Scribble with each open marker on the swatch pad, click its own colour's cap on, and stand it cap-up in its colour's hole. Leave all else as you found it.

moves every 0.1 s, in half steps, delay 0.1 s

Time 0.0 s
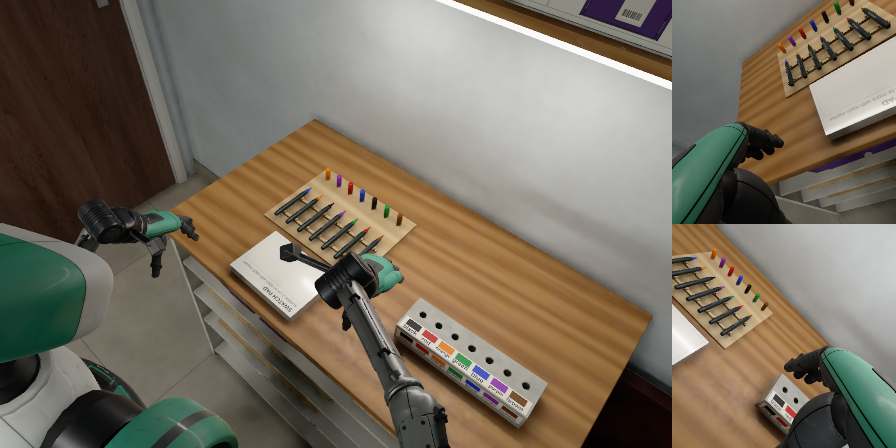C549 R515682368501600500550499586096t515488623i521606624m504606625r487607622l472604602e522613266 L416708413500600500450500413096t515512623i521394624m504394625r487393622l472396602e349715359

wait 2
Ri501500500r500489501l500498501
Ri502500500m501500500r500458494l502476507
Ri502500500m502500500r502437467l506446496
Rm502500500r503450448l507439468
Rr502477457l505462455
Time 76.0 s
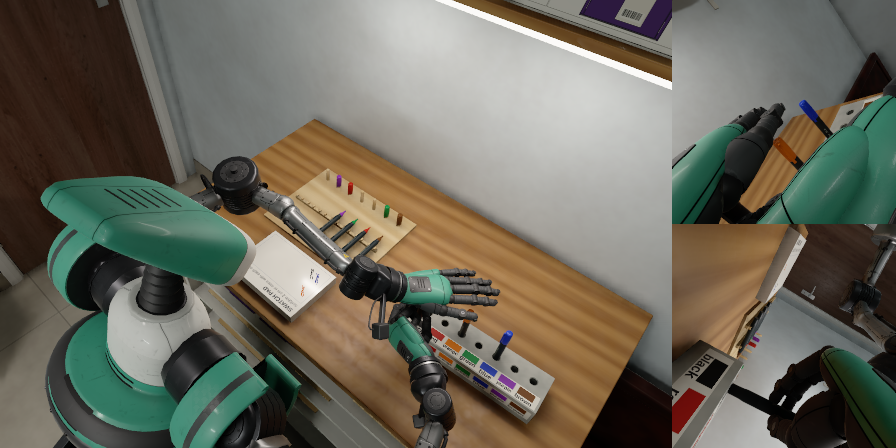C549 R545712380547516587412499548008t515534624i524557625m506557625r490543556l478541551e504704255 L558711377544589504411545494030t555396575i527357597m505347602r482355598l460377585e453678434

L507532506
L508514507
L507492506
R503496501 L500466504498502492500
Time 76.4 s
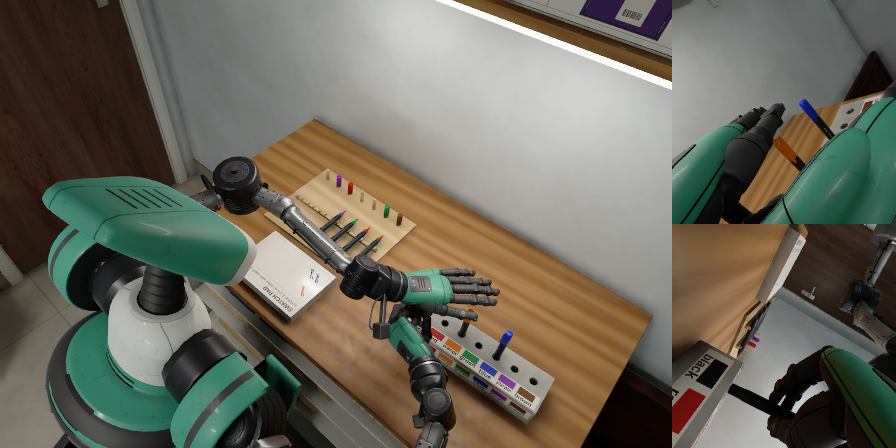C549 R545712380547516587412499548008t515534624i524557625m507557625r490543556l478541551e504704255 L558711378544590504410544494030t555396575i527357597m505347602r482355598l460377585e453678434

R504490503 L482444500498504492500e485474516
R513484514500504500500 L441442492500508496500e468466535
R526482528500508500500 L403454486499512498500e454472552
R533492533500508500500 L388464486497516499500e448480558
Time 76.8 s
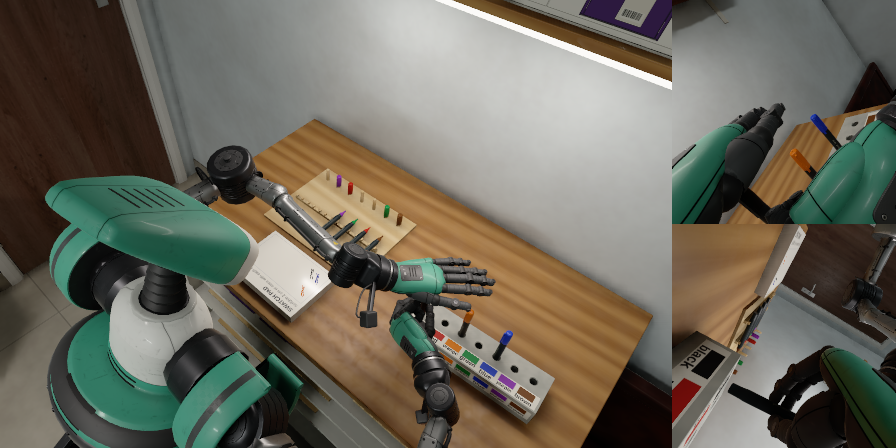C549 R547710382548516586413498549008t515534624i524557625m507557626r490543556l478541551e506703256 L550701377547588502412547497030t555396575i527357597m505347602r482355598l460377585e450674438

R530502532500508500500 L392470491498516501500e446482554
R520504519 L417474492501512502500
L441482492501508502500
L469492495
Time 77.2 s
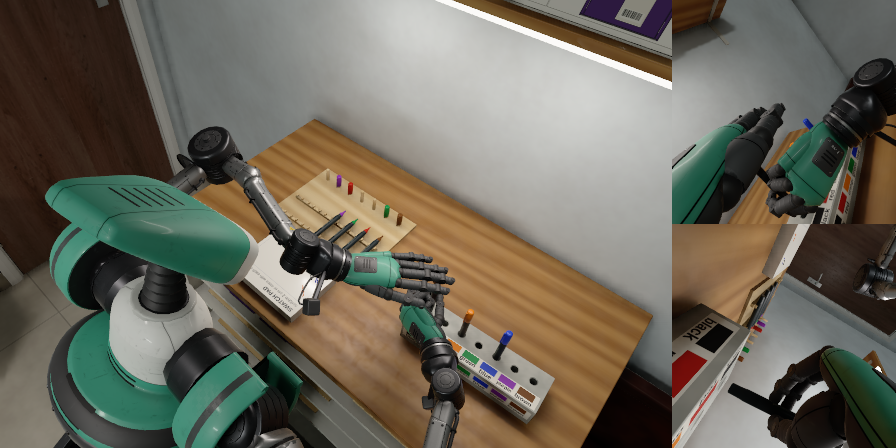C549 R553710387552516584415498553008t515534624i524557625m507557626r490543556l478541551e513699260 L531695374548588497412548505030t555396575i527357597m505347602r482355598l460377585e439670448

hold
hold
hold
hold
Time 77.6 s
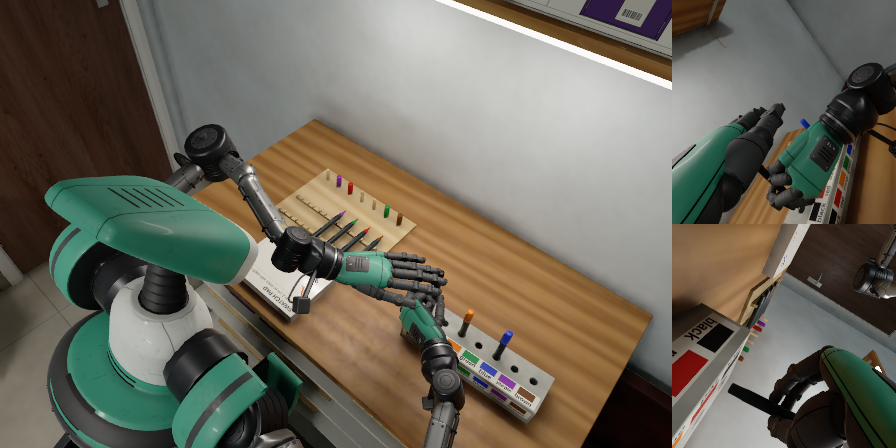C549 R553710387552516584415498553008t515534624i524557625m507557626r490543556l478541551e513699260 L528694374547588496412547506030t555396575i527357597m505347602r482355598l460377585e438670450

hold
R500504500498500501500 L493498523500496504500
R498510501 L487498548499492507500
R498514501499500503500 L481496577498486510500
R498516501t502515495m499493497 L476498595497480512500e446496536
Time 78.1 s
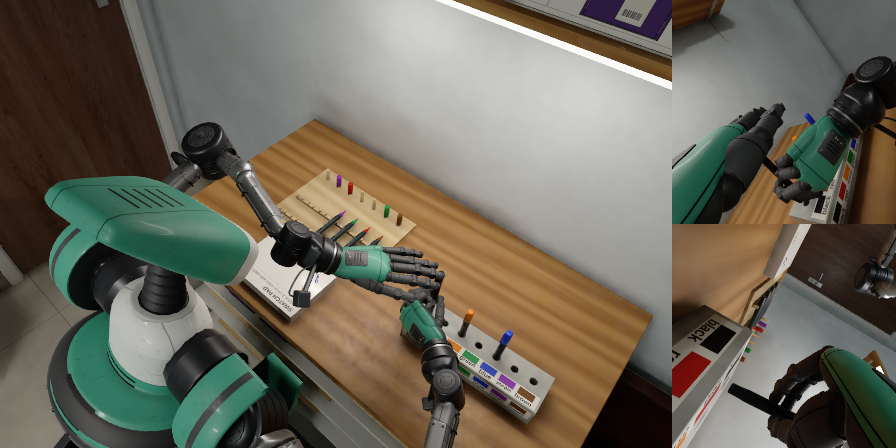C549 R553711387552517584415498553008t515534624i524557625m507557626r490543556l478541551e513699260 L527694379545589497411545504030t555396575i527357597m505347602r482355598l460377585e435670452

R500520500 L474498605496478515500e441492534
R500522500 L472498606497478517500e440494532
R500526500 L470498607497478517500e443500529
R500526500t502511497i499496499m500495498 L470496607497478517500e444502526
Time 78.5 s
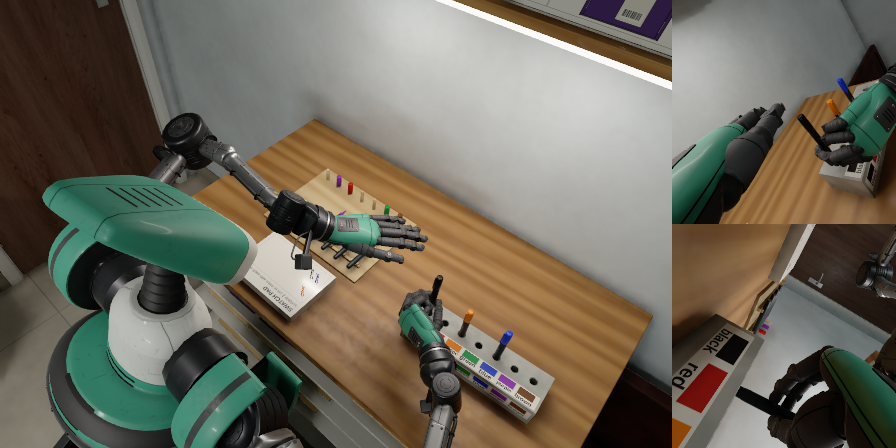C549 R552715387552517584415497553008t515534624i524557625m506557626r490543556l478541551e513700260 L521694400536593501407536489030t555396575i527357597m505347602r482355598l460377585e423669459

R500518500t501504499i500499499m500498499 L470496607496478515500e446500521
Rt500499500i500501500m500501500 L470496605496480515500e449502517
Rt500499500i500501500m500501500 L468494606496480515500e450502515
R496498497t500498500i500502500m500502500 L468494606498480514500e450498512
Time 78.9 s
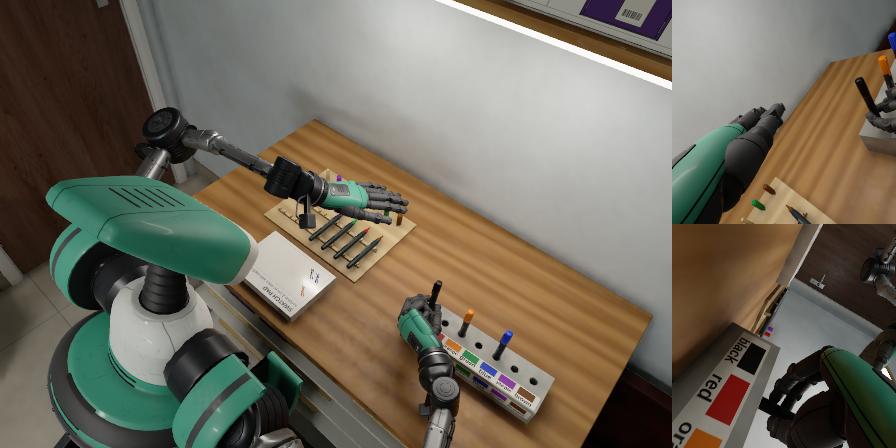C549 R553719387552517584415497553010t516533624i525558625m506558626r490543556l478541551e513701260 L515693422525597502407525474030t555396575i527357597m505347602r482355598l460377585e411669464

R487498486t500498500i500502500m500502500 L467496604497482512500
R477496473498500501500i500502500m500502500 L465496605497482512500
R469488471488504508500t500495500i500507500m500508500r500499502l500499502 L462494604499482512500
R463486478475506514500t500497500r500500504l501498505 L462494602499484512500
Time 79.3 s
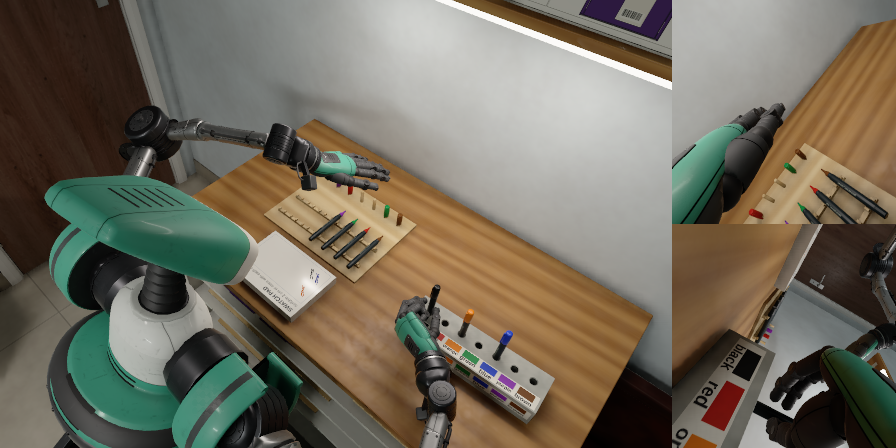C549 R550718385552518584415498553015t515530624i525560625m506560626r490543556l478541551e509702258 L507693444515599502409515461030t555396575i527357597m505347602r482355598l460377585e401670466

R464490499462508522500i499505500r500499504l500499504 L463496601498484510500e466498503
R466496522454510528500t500499500r500498506 L463498601496484511500
R465500543449512533500m500500499l500500502e574436549 L463500599497484512500e486500502
R465504556450512534500r500500503 L462502593499484512500e483504501
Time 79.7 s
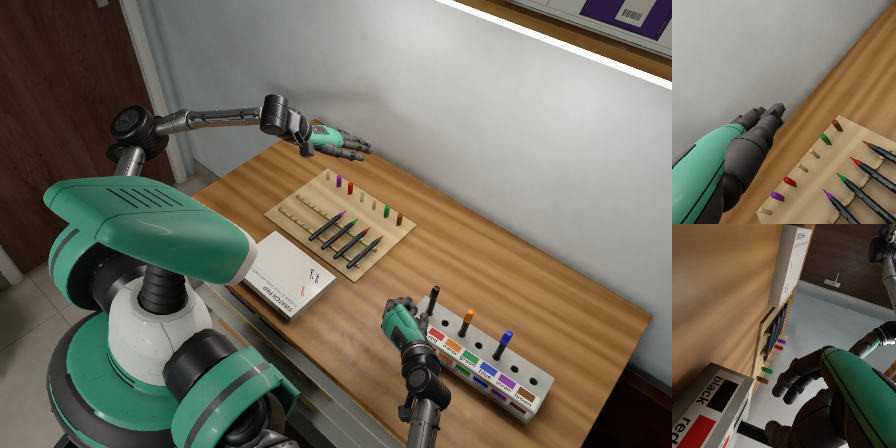C549 R543718383552545573419500558025t515527624i524567625m506567626r490541561l478540555e511691257 L499692465508600502413507451030t555396575i527357597m505347602r482355598l460377585e394671467

R462504571451512536500r500500502 L468502577500484509500e485500501
R460504580448514535500r500500502l501500502 L476504558499488507500
R454504595448514535500 L487502533
R448504606451510536500
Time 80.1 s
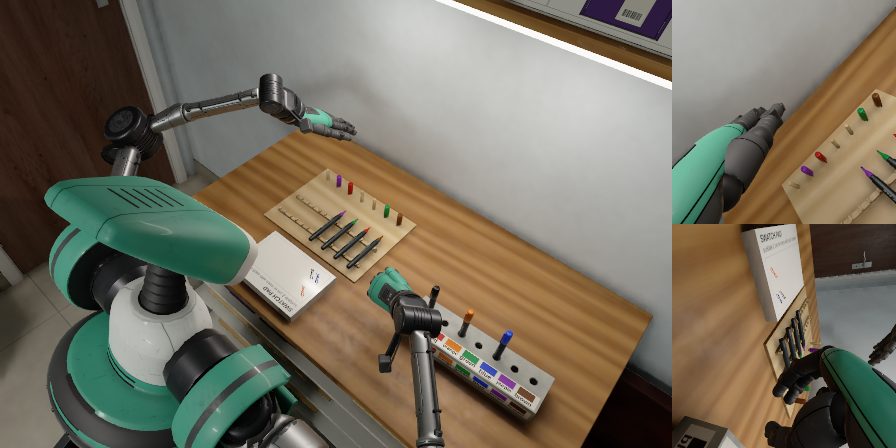C549 R535720396541579546423503564025t515527624i524567625m506567625r490541565l478540557e531685278 L492693481500600500419500442030t555396575i527357597m505347602r482355598l460377585e391671467

R442506611457508536500l500500501
R438504613462506533500
R437504611468504530500
R437504611472502529500l500500501e485492653
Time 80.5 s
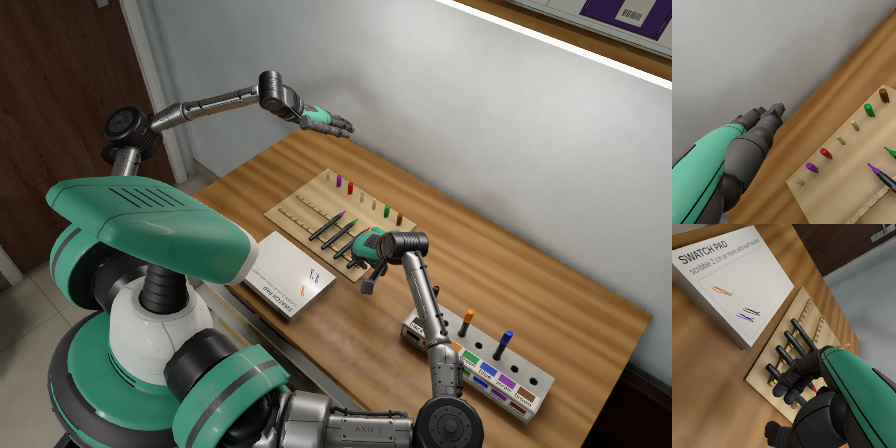C549 R523722418521597515427505568025t515527624i524567625m506567625r490541566l478540559e542682314 L491693483500600500419500441030t555396575i527357597m505347602r482355598l460377585e391672467

R437504611477502526500e469496647
R435504610480502523500e455502640
R436506605484502523500e445510627
R442508598488500521500e437514611
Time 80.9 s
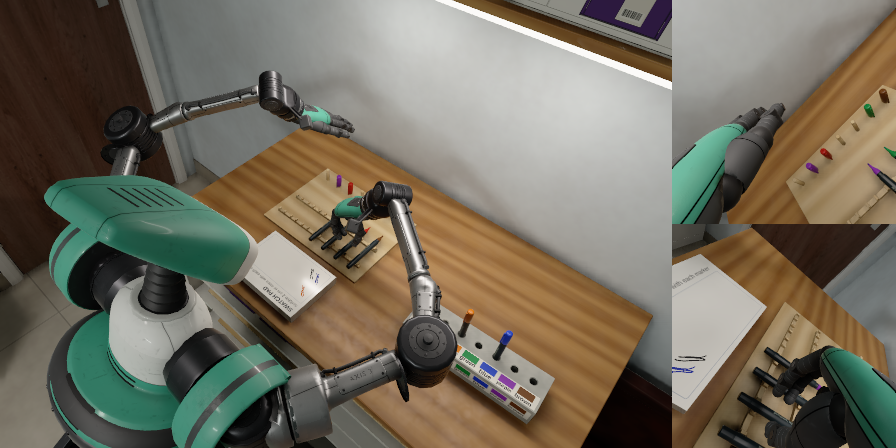C549 R509723440501600495427504568025t515527624i524567625m506567625r490541566l478539560e536681346 L491693483500600500419500441030t555396575i527357597m505347602r482355598l460377585e391671467

R456510576491500518500 L500498500
R469516552491500513500
R486510526
R495504509501500502500
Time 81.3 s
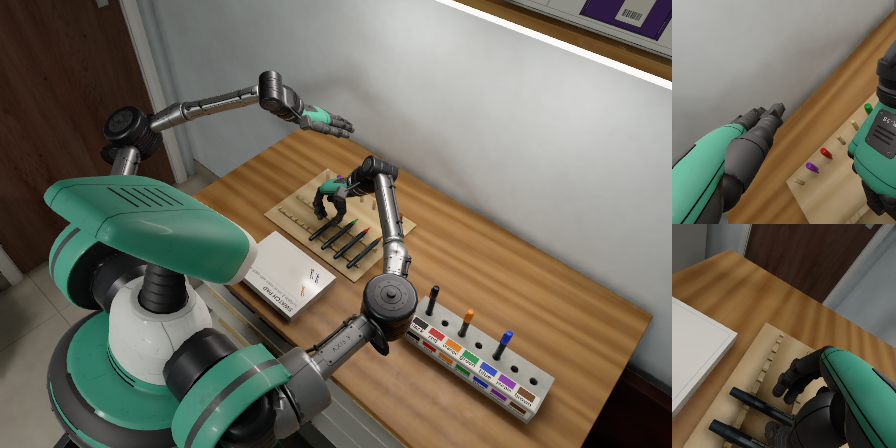C549 R499725456488598485427501568025t515527624i524567625m506567625r490541566l478540560e524684366 L491693483500600500419500441030t555396575i527357597m505347602r482355598l460377585e391671467

hold
hold
Lr500498497
Lt507504503i500503504m500501502
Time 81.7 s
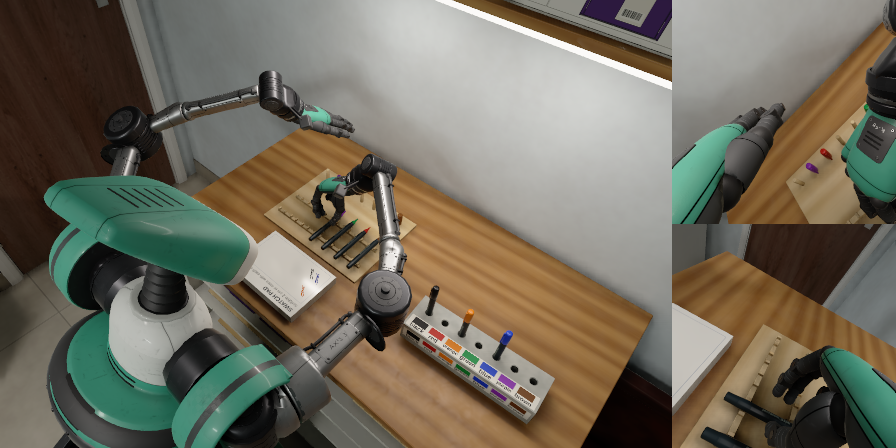C549 R498726457487598486427500568025t515527624i524567625m506567625r490541566l478540560e523685367 L491693483500600500419500441030t555396575i527357597m505347602r482355598l460377585e391671467

Lt522527517i499513514m500510510r500516513l501505505
Lt518556535i498526522m501524518r503563522l504529518
Lt489582545i498527520m501539520r506597494l513569509
Lt443590533i498524514m501536513r507583458l517576475
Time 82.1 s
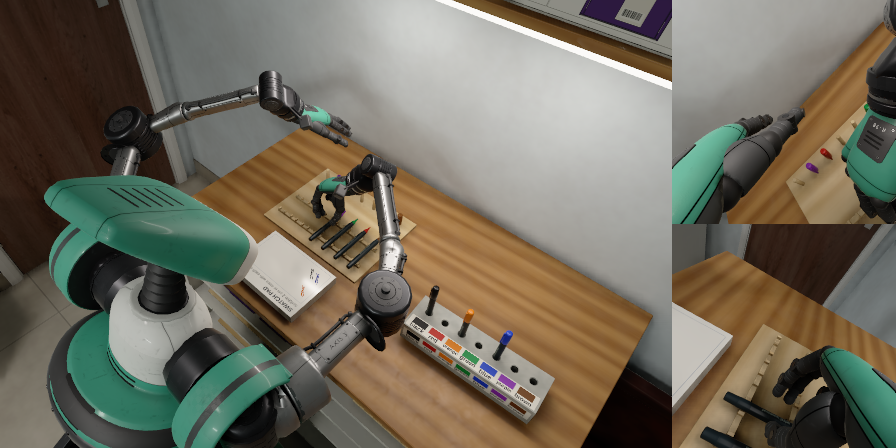C549 R498726457487598486427500568025t515527624i524567625m506567625r490541566l478540560e523685367 L491693483500600500419500441042t575421591i525370611m505358612r483378615l461386593e391671467

Lt448562515r501540448l511550458
Lt462534500r500508471l508515466
Lt486512497r501501493
Lt493505498r501500497l501499496
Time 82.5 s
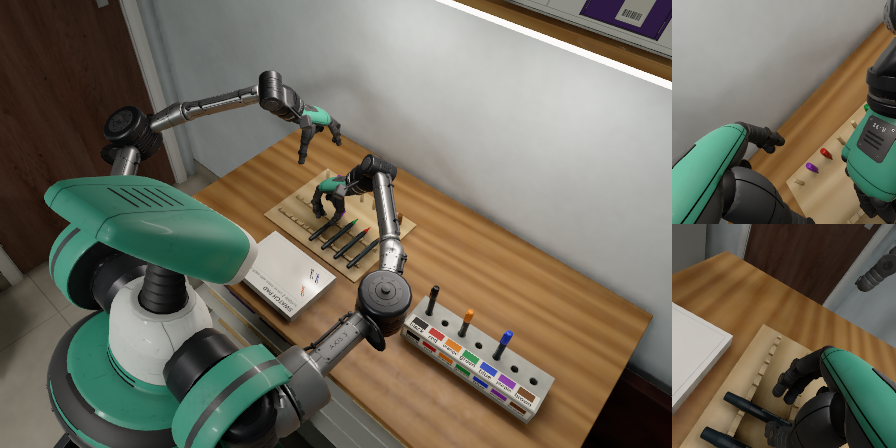C549 R498726457487598486427500568025t515527624i524567625m506567625r490541566l478540560e523685367 L491693483500600500419500441096t522508625i524394624m506393625r489460569l478461564e391671467

Ll501500499
Lr500500498l501499499
Lr500500499
hold
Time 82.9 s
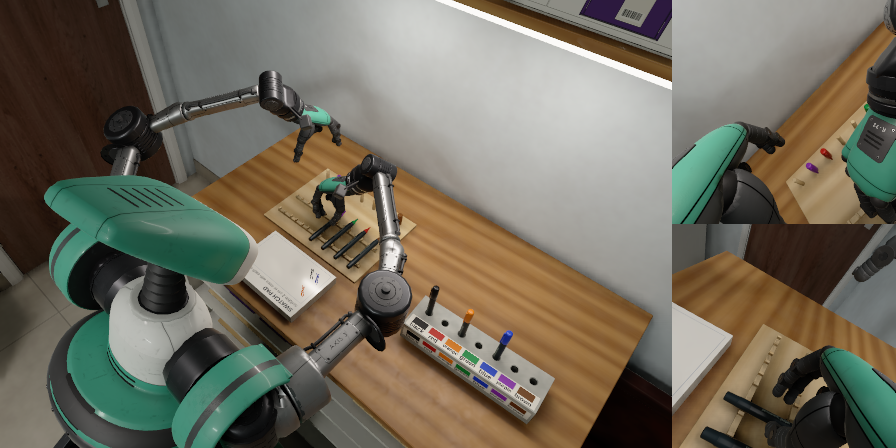C549 R498726457487598486427500568025t515527624i524567625m506567625r490541566l478540560e523685367 L491693483500600500419500441096t515513623i524394624m506394625r490460566l479461560e391671467

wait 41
R497514499498502501500 L505514506t500494502i500505501m500502500
R497530499 L514532516t500486502i500511501m500507500
R497538499499500503500 L524552524t500483501i500515501m500512500
R500534500t500502500i500498500m500498500 L532566531i500513500m500512500
R500522500t500504500i500496500m500496500 L536574534t500490500i500512500m500512500
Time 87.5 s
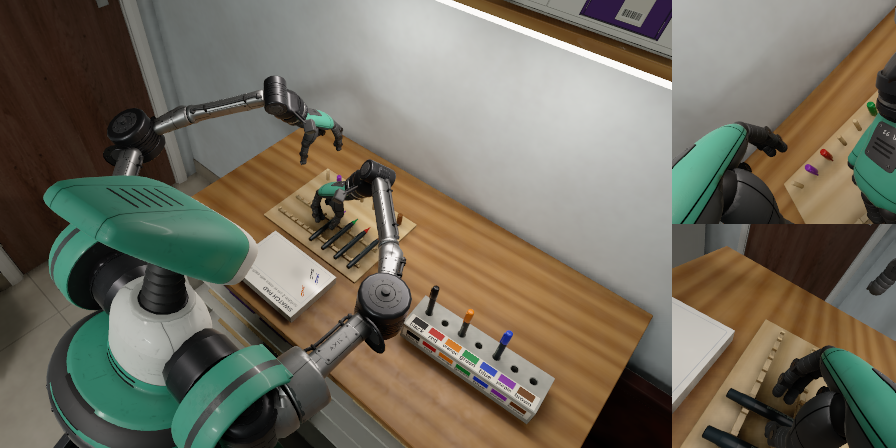C549 R498731457486598485427500568025t515527624i524567625m506567625r490541566l478540560e523687367 L494699486500600500419500441082t515500625i523405625m506401625r490460566l479461560e392674468

Rt500504500i500496500 L534576535t500488500i500512500m501512500
R499500498t500504500i500495500m500496500 L533572533t500485500i500512500m501512500
Rt500503500i500495500m500496500 L530568530t500487500i500512500m500512500e526520499
Rt500503500i500495500m500496500 L524554524t500490500i500512500m500512500
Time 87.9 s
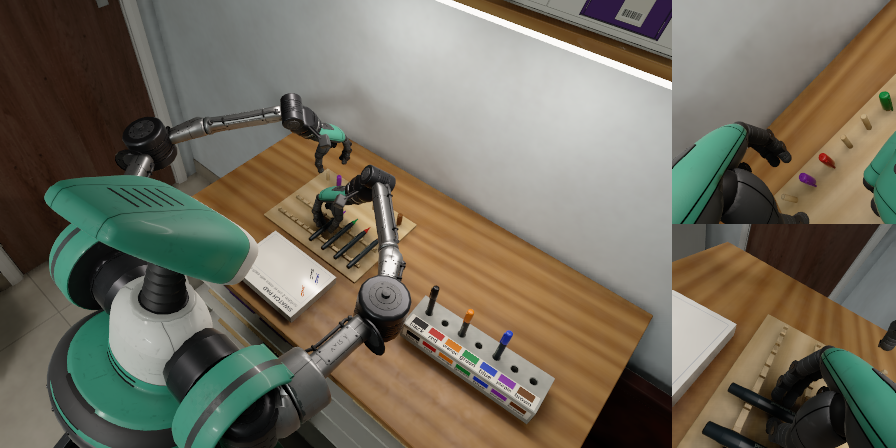C549 R498734457486598485427500568017t515531624i524562625m506563625r490541566l478540560e523689367 L501714493499600500419499441052t515485624i523421625m507416625r490460566l479461560e398680468

Rt500504500i500495500m500496500 L517534517t500492500i500505500m500512500
Ri500499500m500496500 L508518507t500498500i500505500m500505500
R500496500t500499500m500496500 Lt500497500m500505500
R499480498t500505498i499496499m500499499 Lt500498499m500501499
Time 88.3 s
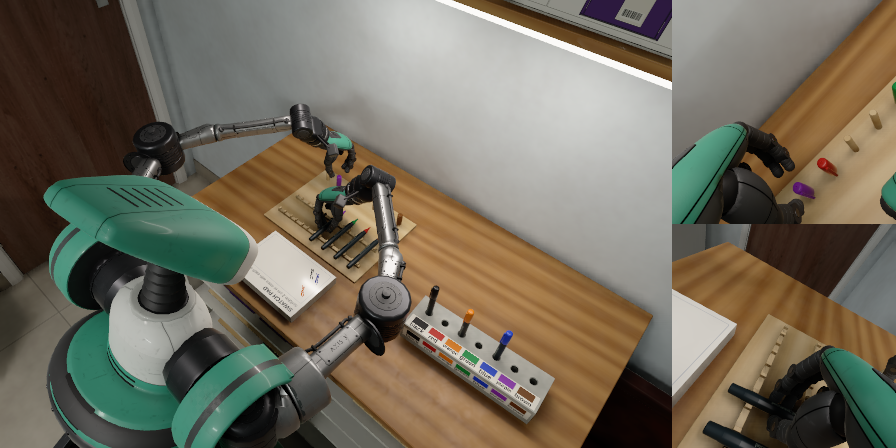C549 R498734457485598485427500568011t515533625i524558626m506559625r490541566l478540560e523689367 L505723497500600500419500441029t515475624i524431625m506430625r490460566l479461560e402682468

R497464493498502501500t501512497i499493498m500497498r500500497l501500498 L500498500t500493498i500504499m500504499r500500498l500500498
R484456470493510510500t501517494i499491497m499495497e526478470 Lt499500500i500501500m500501500r500500499l500501500
R469456444489520519500m499494497r500500497l501500497 Lt500497500i500502500m500502500l500500499
R457464417484524523500i498491497m499492497r500500497 Lt500503501i500498500r500500501l500500501
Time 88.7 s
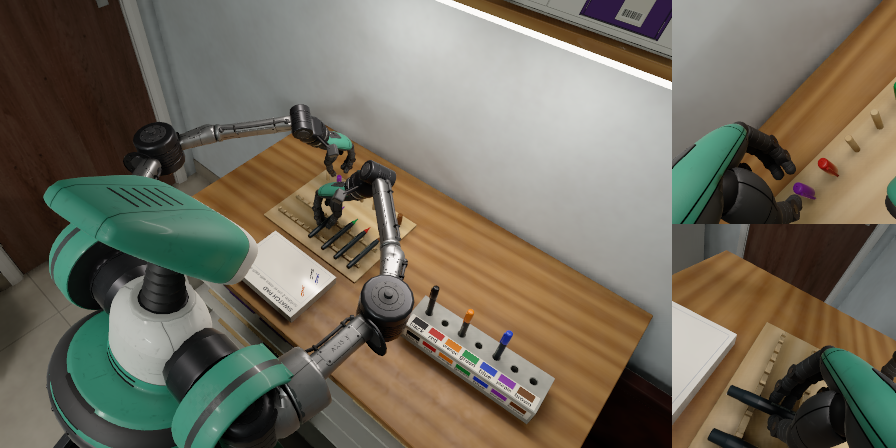C549 R496728455483597484429499570009t515534624i524557626m506558625r490541564l479540558e525686364 L505723497500600500419500441022t515471623i524435625m506433625r490460565l479461559e402682468

R447470401481526526500t502515495l501500498
R442474395480528527500r500500497l500500498e550498404 Li500498500
R442476395480528527500e541492404
R442478395479528525500r500501497l500500498
